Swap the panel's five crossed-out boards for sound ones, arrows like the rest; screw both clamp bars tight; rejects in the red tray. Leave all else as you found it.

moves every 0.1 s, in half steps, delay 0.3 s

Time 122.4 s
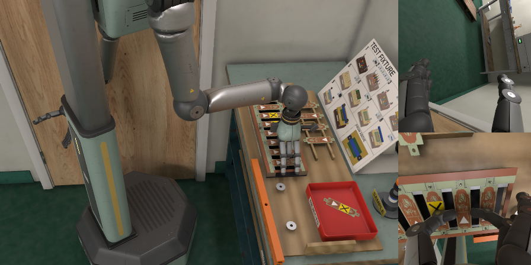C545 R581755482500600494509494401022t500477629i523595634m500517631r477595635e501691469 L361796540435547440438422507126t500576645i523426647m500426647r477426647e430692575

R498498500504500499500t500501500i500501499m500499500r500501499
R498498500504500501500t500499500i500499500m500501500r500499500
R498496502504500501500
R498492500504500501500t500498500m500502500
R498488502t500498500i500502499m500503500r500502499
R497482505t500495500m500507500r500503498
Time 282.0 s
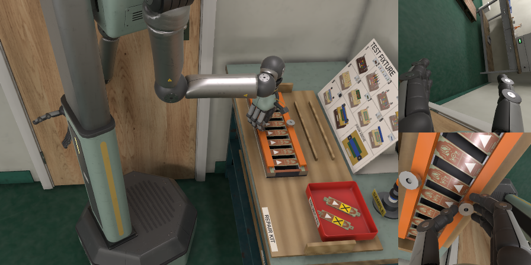C545 R566746511500600500419500441026t500480645i523517646m500524647r477518647e486691487 L361796540435547440438422507126t500576645i523426647m500426647r477426647e429692575

R498498498500616498500t500520491i500490496m500486496r500491496
R498498498498616498500t500518492i500493497m500485496
R496498497498618498500i500495499m500483496r500495499
R494498499500616498500t500516493m500482495
R494498499500616498500
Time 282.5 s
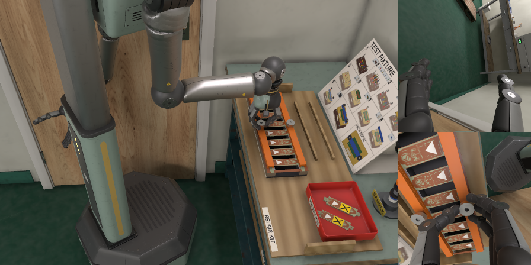C545 R566746510500600500405500532023t500484643i523509644m500524647r477510644e484692480 L361796540435547440438422507126t500576645i523426647m500426647r477426647e429692575

R494498501500616498500t500516493i500498500m500481495r500499500
R496498501498616498500r500499500
R496498501498616498500
R497498504498616498500
R497498504500616498500t500515494i500501500
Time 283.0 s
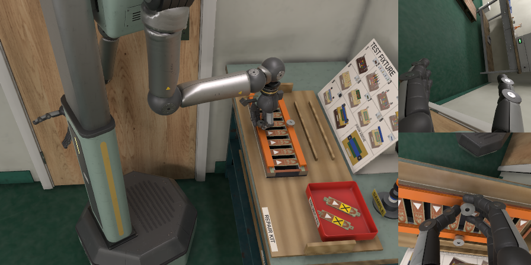C545 R565746509500600500486500599023t500484643i523505643m500525647r477507643e482692474 L361796540435547440438422507126t500576645i523426647m500426647r477426647e429692575

R497498504500616498500t500514494m500483495r500501500
R499498504498616500500t500514495
R500498502498616500500t500513495i500501501r500502501e527500477
R502498502500616498500i500501501m500484496
R502500502500614498500t500512495i500502501
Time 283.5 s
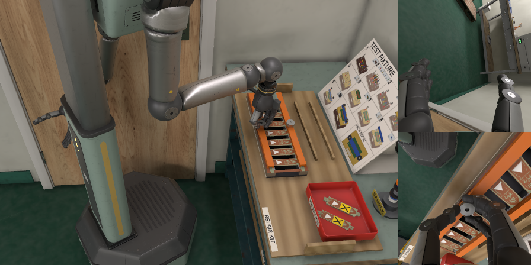C545 R564746510500600500583500556023t500484644i523505643m500524647r477507643e485692468 L361796540435547440438422507126t500576645i523426647m500426647r477426647e429692575

R502500500500616500500t500511496m500485496
R502498500500616500500t500510496r500501500
R502498500498616500500i500501500r500502500
R502500498498616500500t500509496i500501500m500486496
R502500498500616500500
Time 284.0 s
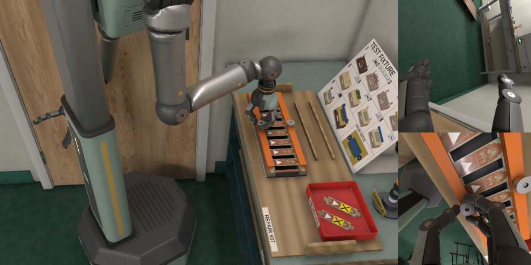C545 R564746511500600500588500452023t500483644i523507644m500524647r477508644e491692464 L361796540435547440438422507126t500576645i523426647m500426647r477426647e430692574

R502498498500618498500t500511496
R503498496500614498500t500513495i500499500m500485496r500499500
R503500496500616500500t500514494m500484495r500498499e525496497
R501500496500616500500t500515494i500498499e510498500
R501498496500616500500r500499500e504498501
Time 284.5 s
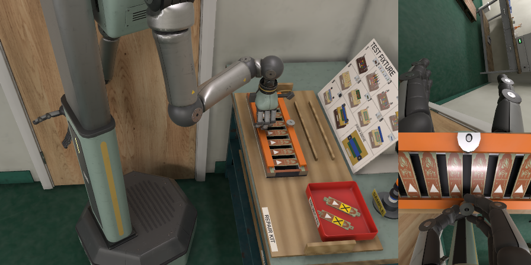C545 R565746512501600500496500400023t500483644i523508644m500524647r477510644e500691462 L361796540435547440438422507126t500576645i523426647m500426647r477426647e430692574

R499498496500616498500t500514495e500500502
R499498496500616498500e502500498
R499498496500612500500e507498497
R499498496500608500500t500512495i500501501m500485496
R498500498500570500500t500511496r500501501
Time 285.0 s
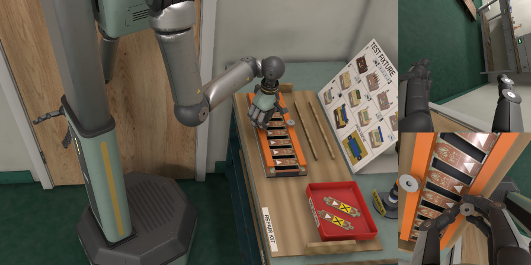C545 R566746511500600500409500459023t500483644i523506643m500524647r477508644e502690462 L361796540435547440438422507126t500576645i523426647m500426647r477426647e429692575

R498500500500524500500t500510496i500502501m500486496
Rt500506498i500503501m500489497r500503501
Rt500504499i500504501r500503501
Rt500502499m500492498r500503501
R496498501t500501499i500499500m500497499r500500501e490502500
